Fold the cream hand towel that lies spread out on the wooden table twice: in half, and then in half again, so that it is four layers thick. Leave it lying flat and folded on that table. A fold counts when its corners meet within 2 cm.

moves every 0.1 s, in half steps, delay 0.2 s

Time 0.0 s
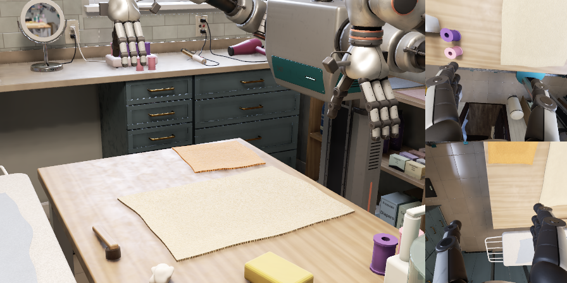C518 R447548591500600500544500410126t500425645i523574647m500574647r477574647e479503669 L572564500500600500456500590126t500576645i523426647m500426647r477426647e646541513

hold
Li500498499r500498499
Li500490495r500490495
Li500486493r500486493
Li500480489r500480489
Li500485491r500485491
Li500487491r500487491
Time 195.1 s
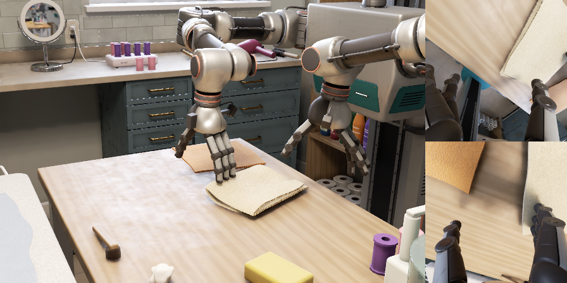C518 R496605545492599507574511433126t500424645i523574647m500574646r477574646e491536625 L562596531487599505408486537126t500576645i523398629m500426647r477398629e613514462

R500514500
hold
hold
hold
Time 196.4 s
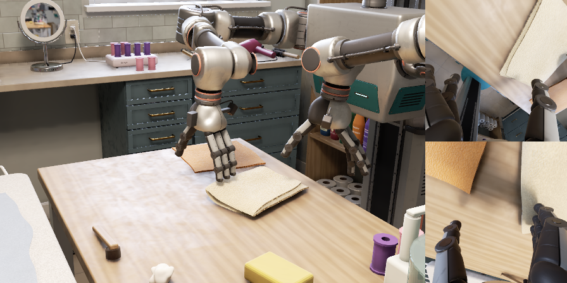C518 R497600547492599507574511433126t500424645i523574646m500575647r477574647e490531627 L562596531487599505408486537126t500576645i523398629m500426647r477398629e613514462

R538468574e481474559
R543480582e480484565
R547488582e482490565
R542494570e487494551
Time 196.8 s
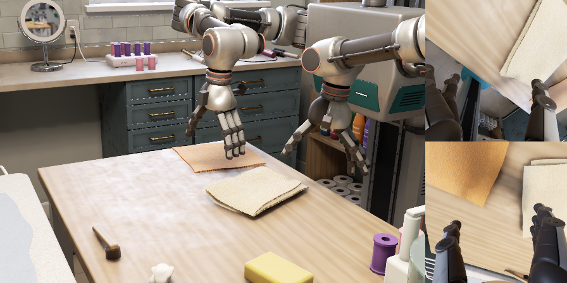C518 R506592564491599506574511433126t500424645i523574647m500574647r477574647e486526640 L562596531487599505408486537126t500576645i523398629m500426647r477398629e613514462

R533498553e493492536
R519500530
R507502511
hold
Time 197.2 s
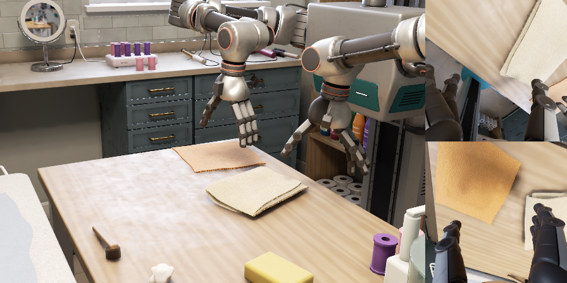C518 R512592573492599507574511433126t500424645i523574647m500574647r477574647e484524649 L562596531487599505408486537126t500576645i523398629m500426647r477398629e613514462

hold
Lt500496500i500499499m500500499r500499499
Lt500501499m500504501
Lt500488504m500518505
Lt500485505m500518505
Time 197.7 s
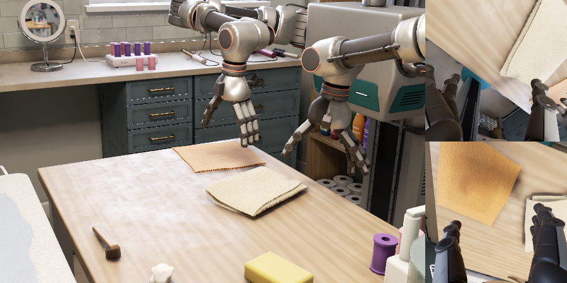C518 R512592574492599507574511433126t500424645i523574647m500574647r477574647e484524649 L562596531487599505408486537126t500574645i523397628m500427647r477397629e613514462

Lt500486504m500518504
Lt500490502m500518502
Lt500493501m500518502
Lt500493501m500517501
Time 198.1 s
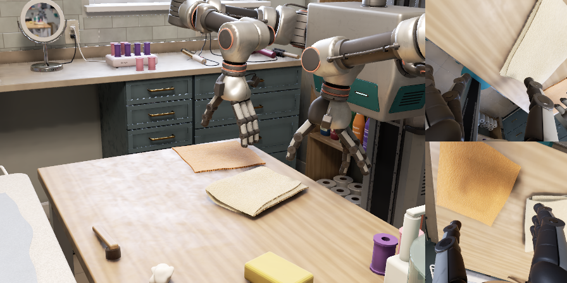C518 R512592574492599507574511433126t500424645i523574647m500574647r477574647e484524649 L562596531487599505408486537091t500560649i523397628m500451652r477397628e613514462

Lt500492500m500513499
Lt500492500m500509499
Lt500491499m500507498
Lt500490499m500506498
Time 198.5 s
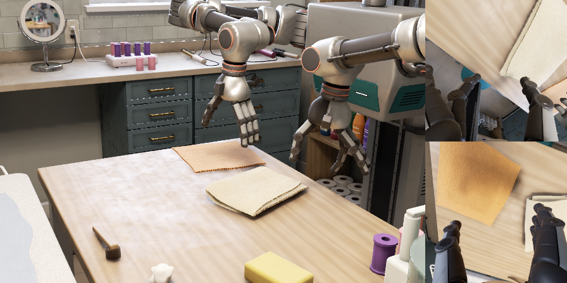C518 R512592574492599507574511433126t500424645i523574647m500574647r477574647e484524649 L562596531487599505408486537070t500553650i523397628m500466652r477397628e613514462

L496502504t500489498m500506498
L470516525502500502500t500489498m500506498
L448530546502500504500t500489497m500505498
L458538539502500504500t500491497m500505498
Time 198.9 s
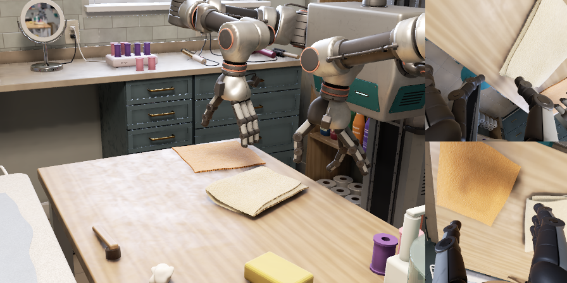C518 R512592573492599507574511433126t500424645i523574647m500574647r477574647e484524649 L559597533486599506408485537051t500542648i523397628m500473650r477397628e608514463

L480538518503500506500m500504497
L496534504m500503498e488512501
L500528500502500504500
L500524502
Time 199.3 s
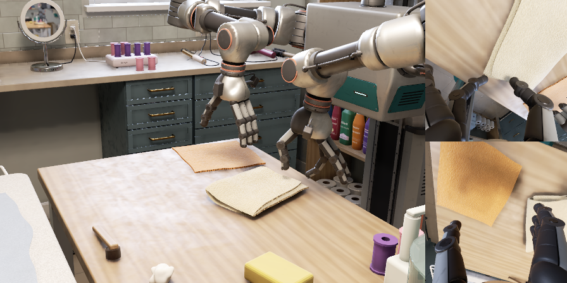C518 R512592574492599507574511433126t500424645i523574647m500574647r477574647e484524649 L553606539483598507409482537037t500533645i523397628m500479647r477397628e597517466

L500520502
L498514500
L500510500
hold
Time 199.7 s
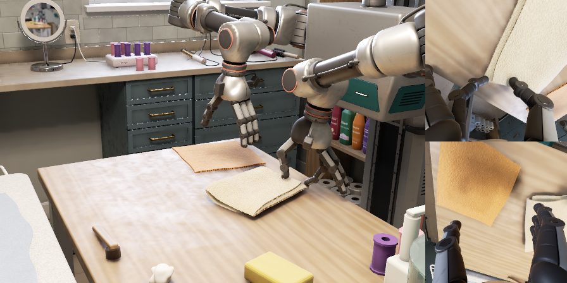C518 R512592574492599507574511433126t500424645i523574647m500574647r477574647e484524649 L553610539482598507409481537036t500533645i523397628m500479647r477397628e596519466

hold
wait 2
L500502500500500502500
L500502500502500504500
L500504500
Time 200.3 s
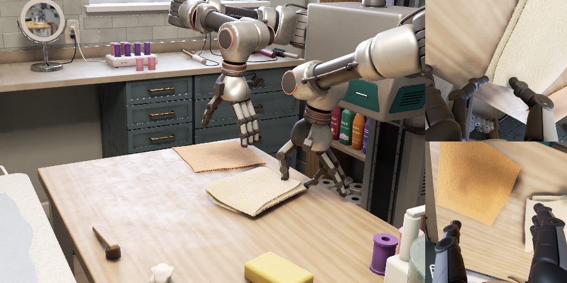C518 R512592574492599507574511433126t500424645i523574647m500574647r477574647e484524649 L553611539481598507409480537036t500533645i523397628m500479647r477397628e596519466

L500504500502500502500
hold
hold
L498504500
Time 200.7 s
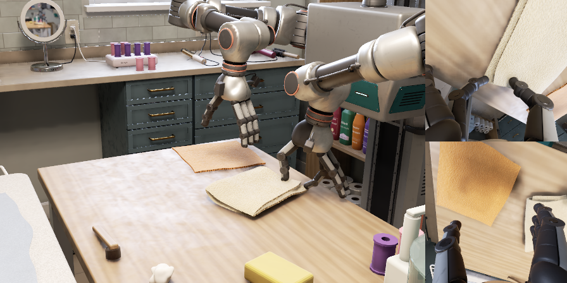C518 R512592574492599507574511433126t500424645i523574647m500574647r477574647e484524649 L553611539480598509410478536036t500533645i523397628m500479646r477397628e597520465

L498506500
hold
hold
R500500500 Lt500491500
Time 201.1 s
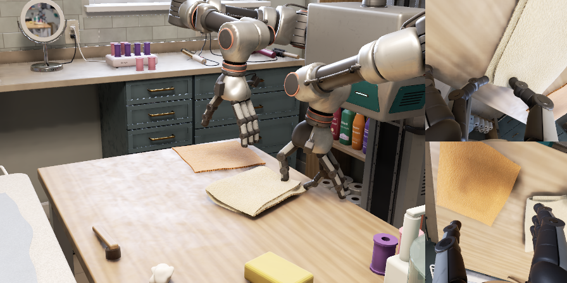C518 R512592574492599507574511433126t500424645i523574647m500574647r477574647e484524649 L553612539480598509410478536036t500533645i523397628m500479646r477397628e596520465

Lt500490500
hold
L500504500
hold
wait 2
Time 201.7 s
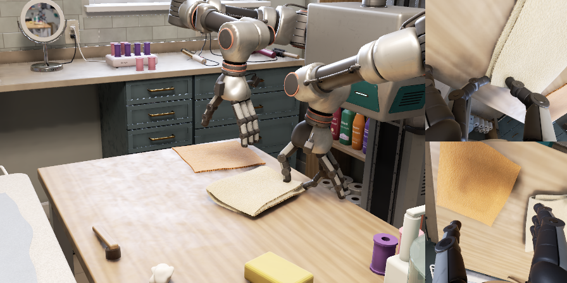C518 R512592574492599507574511433126t500424645i523574647m500574647r477574647e484524649 L553612539479597509410478536029t500526646i523397628m500480646r477397628e596520465

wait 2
R501508490
R502516478
R505526464
R508532459
R505536464
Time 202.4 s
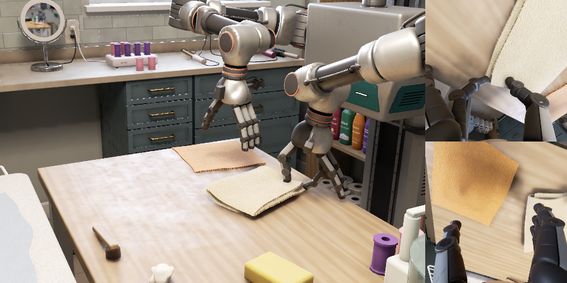C518 R513595569492599507574511433126t500424645i523574647m500574647r477574647e485527644 L553612539479597508410478536029t500526646i523397628m500480646r477397628e596520466

R504534476
R503530488
R502524496
R502518498
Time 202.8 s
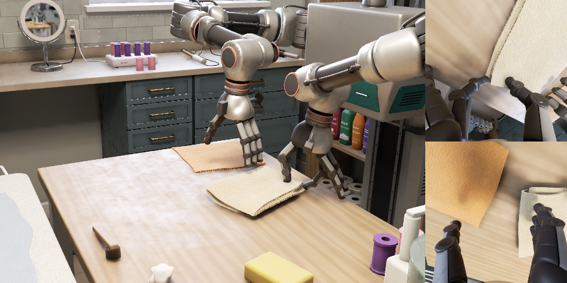C518 R514603564492599507574511433126t500424645i523574647m500574647r477574647e486531638 L553612539479597509410478536028t500526646i523397628m500480646r477397628e596520466

R504516496
R507514495
R507512495
R505508494
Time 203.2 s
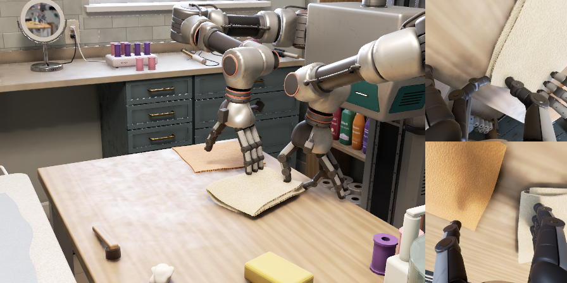C518 R515607563492599507574511433126t500424645i523574647m500574647r477574647e486534637 L553612539479597509410478536028t500526646i523397628m500480646r477397628e596520466

R505506494
R504508496
R502508498i500501499r500501499
hold
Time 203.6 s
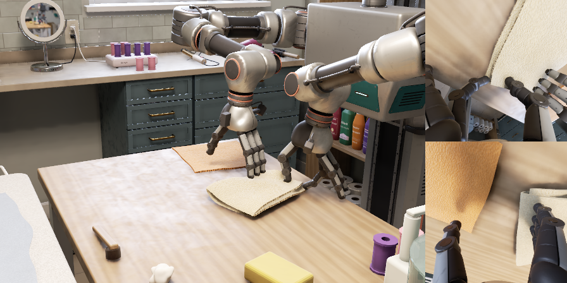C518 R516608562492599507574511433126t500424645i523573647m500574647r477573647e487535636 L553612539479597509410478536028t500525646i523397628m500480646r477397628e596520466

hold
hold
L500498500
L502494498
Rr500502499 L507492495
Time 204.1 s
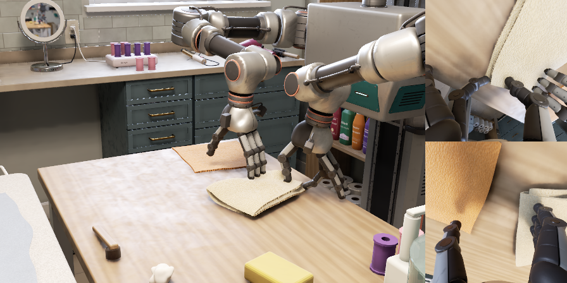C518 R516608562492599507574510433126t500424645i523573647m500574647r477573647e487535636 L553611539479597508410478536028t500525645i523397628m500480646r477397628e597520465

Rm500501499 L511490491
Ri500502500r500502500 L518484483
L524478478
L531468473
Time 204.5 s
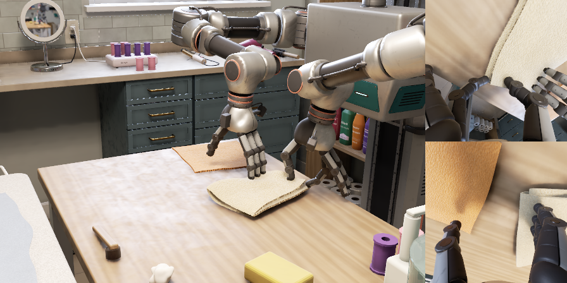C518 R516608562492599507574510433126t500424645i523574646m500575646r477574646e487535636 L555609537480598508410478536027t500523645i523397628m500479646r477397628e601519464

Rm500499500 L535460469e578486483
L530468475
Ri500500499m500498501 L513486489
hold
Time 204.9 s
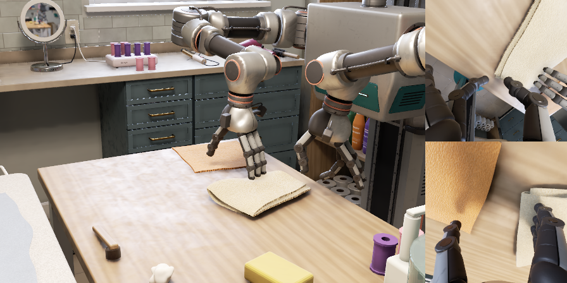C518 R516608562492599507574510433126t500424645i523575647m500575646r477574647e487535636 L562601531479597509410478536026t500523645i523397628m500479646r477397628e617518460

Rr500500499
hold
Rm500498501
R500498500500500500500i500499500
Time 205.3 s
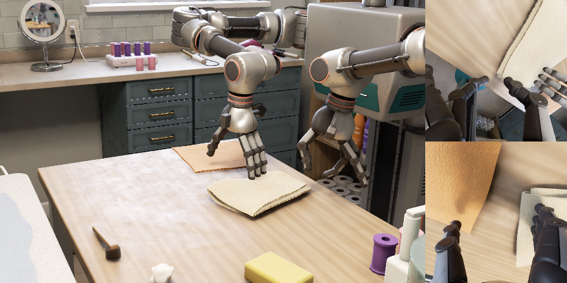C518 R516608562492599507574510433126t500424645i523575646m500575646r477575646e487535636 L562601531480598508410478536026t500523645i523397628m500479646r477397628e617518460

R500496500i500499501r500500501
R500490500
R500484500
R500478500r500499500
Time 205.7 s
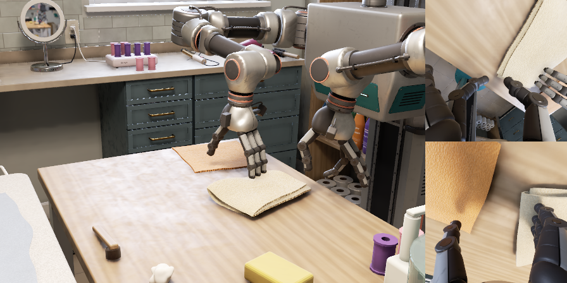C518 R516607562493600506574510433126t500424645i523574646m500574647r477575646e487535636 L562601531480598508409478536026t500523645i523397628m500479646r477397628e617518460

R500472502m500501500
R507470509498500502500
R526474520493500505500
R550478530485500509500
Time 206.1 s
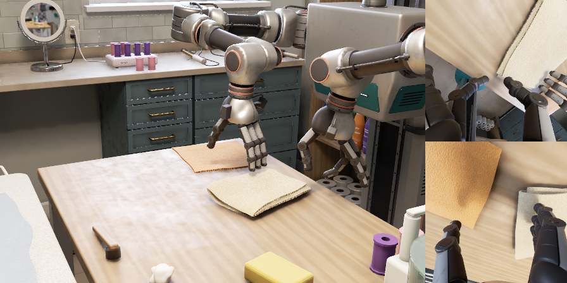C518 R516601563492600506574510433126t500424645i523574647m500574647r477574647e486531637 L562601531480598509410478536026t500523645i523397628m500479646r477397628e617518460

R572486530477498514500
R584498521472498518500
R594514504470498519500
R593526488470498519500
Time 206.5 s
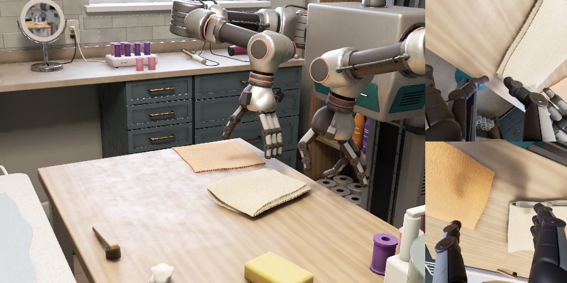C518 R531598568481598490574507433126t500424645i523574647m500574647r477574646e486530639 L562601531480598508410478536026t500523645i523397628m500479646r477397628e617518460

R589534474470498519500
R577538467470498519500
R559536469473498516500
R540532475479498512500
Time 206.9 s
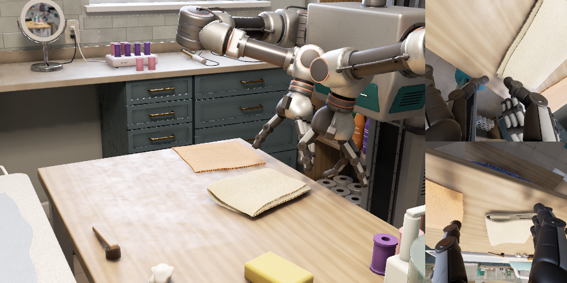C518 R551606562466587466574502433126t500424645i523574647m500574647r477574646e494537620 L562601531480598508409478536026t500523645i523397628m500479646r477397628e617517460

R521524486485498509500
R511516493489498507500
R504506498494500503500
R500502500
